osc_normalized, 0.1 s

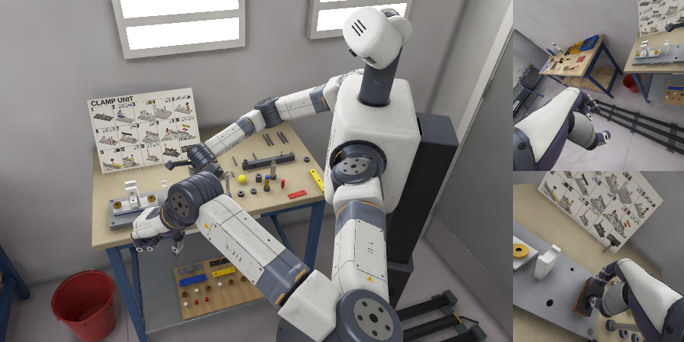R 590 -132 85, 0 0 -100, 49 -87 0, 20, tips 14 30 124, 23 65 125, 6 65 125, -10 43 56, -22 42 50. L 450 400 388, 0 0 -100, -98 18 0, 25, tips 15 -19 125, 15 -75 125, 7 -43 74, -10 -40 66, -22 -39 60. Base. Camera 162 862 1015, 15 -76 -63, -98 -21 2

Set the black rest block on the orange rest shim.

[0.002, 0.001, -0.016, 0.000, 0.000, 0.000, 0.90, 0.000, 0.000, 0.000, 0.000, 0.000, 0.000, 0.000, 0.000, 0.000, 0.000, 0.000, 0.000, 0.000, 0.000, 0.000, 0.000, 0.000, 0.000, 0.000, 0.000, 0.000, 0.46, 0.000, 0.000, 0.000, 0.000, 0.000, 0.000, 0.000, 0.000, 0.000, 0.000, 0.000, 0.000, 0.000, 0.000, 0.000, 0.000, 0.000, 0.000]
